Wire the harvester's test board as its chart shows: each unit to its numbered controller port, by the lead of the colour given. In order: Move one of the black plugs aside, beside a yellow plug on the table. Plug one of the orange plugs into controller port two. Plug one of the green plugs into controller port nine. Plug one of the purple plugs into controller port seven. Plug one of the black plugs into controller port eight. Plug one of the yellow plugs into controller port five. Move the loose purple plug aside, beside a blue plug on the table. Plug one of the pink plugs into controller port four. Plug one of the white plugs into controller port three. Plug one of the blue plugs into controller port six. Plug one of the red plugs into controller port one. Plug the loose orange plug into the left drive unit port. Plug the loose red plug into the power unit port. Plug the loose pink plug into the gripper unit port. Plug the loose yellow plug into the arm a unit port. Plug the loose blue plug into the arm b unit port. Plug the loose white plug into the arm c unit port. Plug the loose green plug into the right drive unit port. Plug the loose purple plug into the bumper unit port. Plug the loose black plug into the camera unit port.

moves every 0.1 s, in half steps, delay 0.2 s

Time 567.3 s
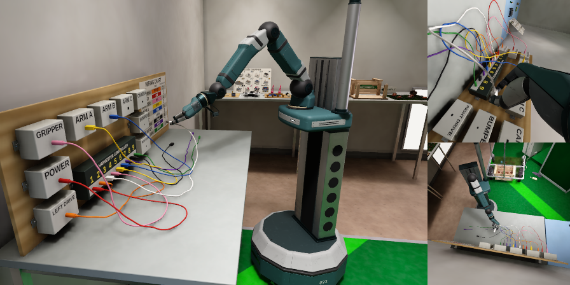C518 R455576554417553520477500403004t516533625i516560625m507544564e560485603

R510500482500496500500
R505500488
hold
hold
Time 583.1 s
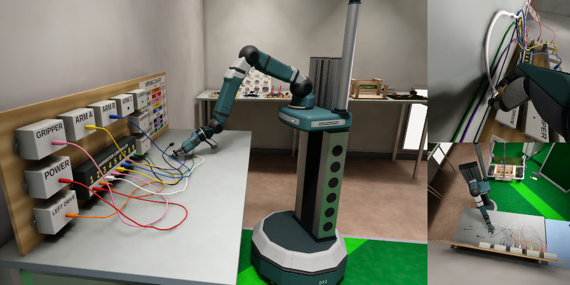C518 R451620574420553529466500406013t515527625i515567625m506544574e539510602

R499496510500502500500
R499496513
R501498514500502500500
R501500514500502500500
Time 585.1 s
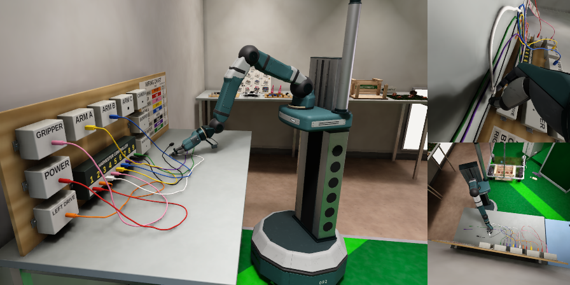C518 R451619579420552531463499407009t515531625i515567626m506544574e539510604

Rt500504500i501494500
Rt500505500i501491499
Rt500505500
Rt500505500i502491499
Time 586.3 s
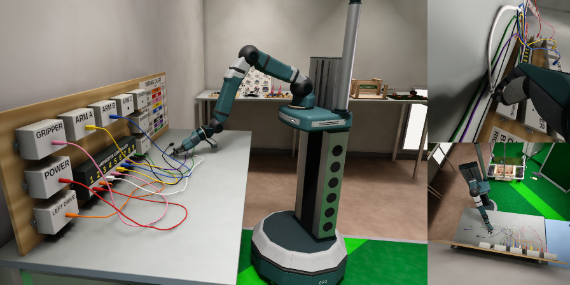C518 R451619579420551531463498407000t514545623i515560626m506544573e539510604

Rt502510496i503480493m500500497
Rm500500497
Rm500500497
R501516508m500500497
Ri504480492m500500497
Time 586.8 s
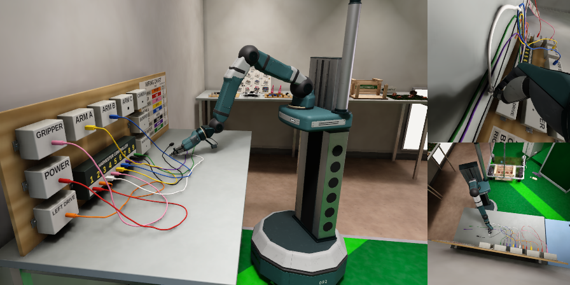C518 R451619579420551531463499407000t514548622i515559627m506544568e539510604

Rm500500497
Rm500500497
hold
Rm500501498
hold
R502516507
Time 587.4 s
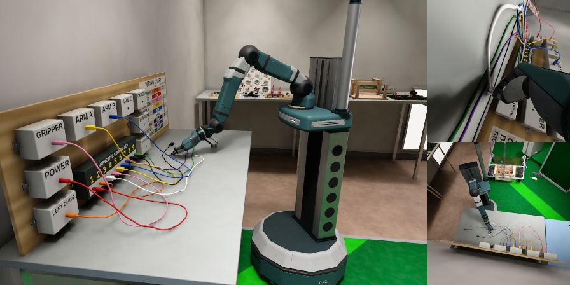C518 R451619579420551531463498407000t515548622i516559626m507545563e539510604

R502506504501500498500
R500496500500500500500t502509496i503481493
R501494498t501502498i501488495m500500502
R503496497501500498500t500488501i499502499m500499506
R501498496t500480502i498512500m500497509
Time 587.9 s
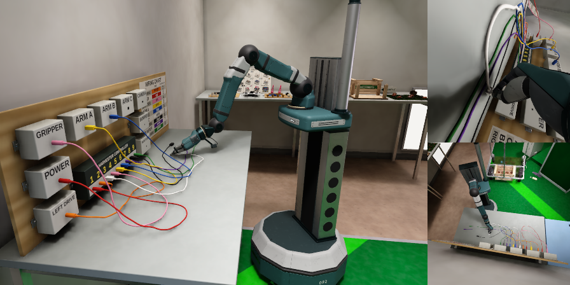C518 R451618579420551531463498407000t515547623i518556626m507545563e539510604

R501500496501500498500t500481502i498513501m500499509
R501500496500500497500t500487501
R501498498500500497500i499504500m500500502
R501498498501500498500m500500501
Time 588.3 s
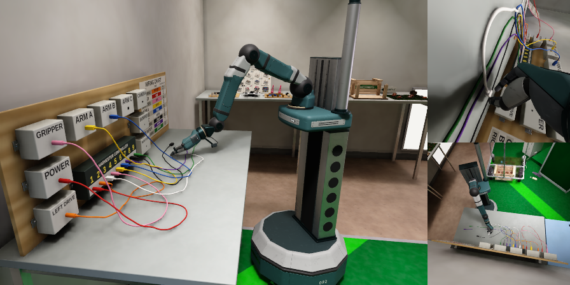C518 R451618578420552531463499407011t515528625i515566626m507543572e539509604

R501500498
hold
hold
hold
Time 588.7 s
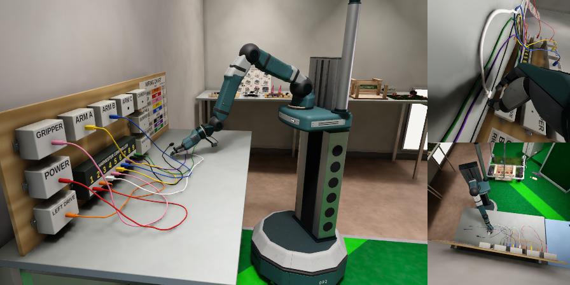C518 R452617577421553531464500407015t515525624i515568626m507543574e540508603

R503504503
R505508507
R506512508
R503514505
R503512505
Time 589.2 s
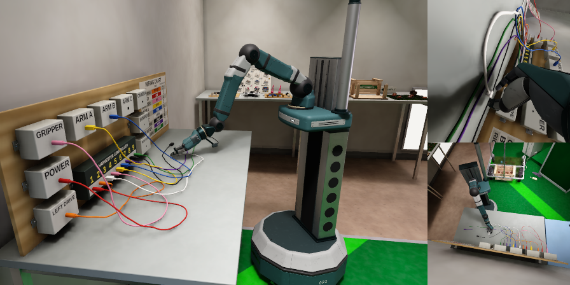C518 R452619578421553531463500407015t515525624i515568626m507543574e540509603

R502508507500502500500
R502504513
R503500518500504500500
R502500523
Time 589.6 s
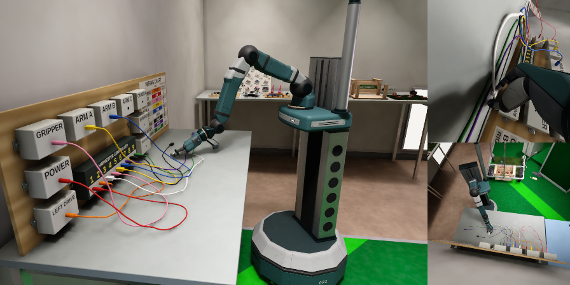C518 R453621580421553532463500407015t515525624i515568626m507543574e539510604

R503500524500504500500
R501500520
R501500514500502500500
R501502508
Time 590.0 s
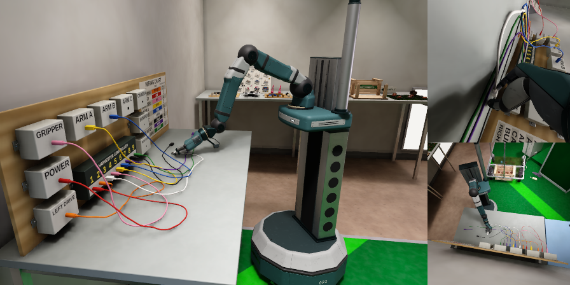C518 R454621584422553534460500408015t515525624i515568626m507543574e538510605

hold
Rt500506500i500494500
hold
Ri500494500
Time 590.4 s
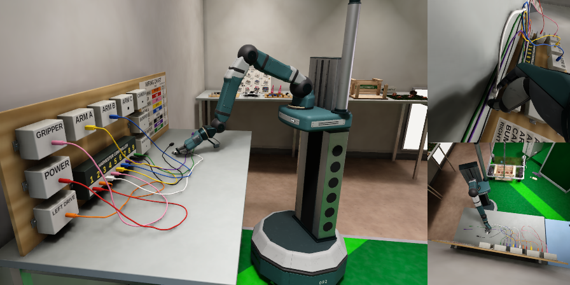C518 R454621586422553534460500408015t515525624i515568626m507543574e538509606

Rt500505500i501494500
Rt500504500i501494500
Rt500502500i500497500
Rt501505498i501493497
